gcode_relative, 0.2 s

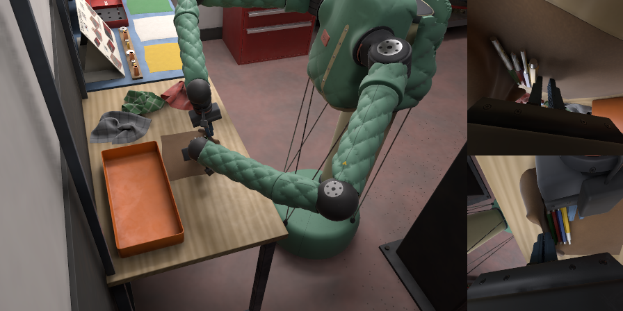R 645 67 940, -20 0 -98, 98 0 -20, 2. L 709 85 868, -7 -68 -73, 99 0 -10, 12. Base. Camera 966 1176 2011, -25 -65 -72, -95 31 5

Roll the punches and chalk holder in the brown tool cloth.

T1 G91 G1 X0.0 Y0.0 Z0.0 A0.0 B0.0 C0.0 S0.0
T2 G91 G1 X-0.7 Y0.1 Z-0.1 A0.3 B0.0 C0.1 S24.3
